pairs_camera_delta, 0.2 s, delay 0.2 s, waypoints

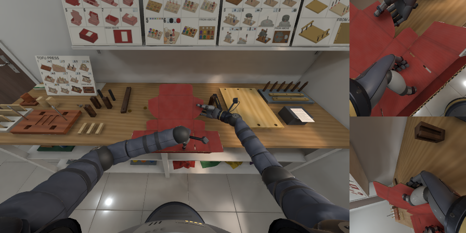R 144 -70 736, -96 -29 -5, 1 -18 98, 9, tips 15 35 124, 21 59 125, 4 59 125, -12 60 121, -27 61 109. L 61 149 687, -2 73 69, -25 66 -71, 65, tips 15 -7 124, 21 -87 125, 4 -88 125, -12 -88 122, -28 -90 109. Base. Head 0 48. Camera 1471, 0 -67 -74

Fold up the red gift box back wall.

R: position x=+0 y=-1 z=+2 rotation rx=+0.0 ry=+0.1 rz=-0.1 grip=-1 thumb thumb_x=+0 thumb_y=+0 thumb_z=+0 index index_x=+0 index_y=+0 index_z=+0 middle middle_x=+0 middle_y=-1 middle_z=+0 ring ring_x=+0 ring_y=+0 ring_z=+0 | L: position x=-83 y=-23 z=-6 rotation rx=+2.2 ry=+1.7 rz=-4.2 grip=+31 thumb thumb_x=+0 thumb_y=+19 thumb_z=-2 index index_x=+0 index_y=-18 index_z=-1 middle middle_x=-1 middle_y=-19 middle_z=+0 ring ring_x=+0 ring_y=-19 ring_z=+0 little little_x=+0 little_y=-14 little_z=-6 | base forward=+0 left=+0 turn_left=+0.1 | head pan=+0.1 tilt=+0.0
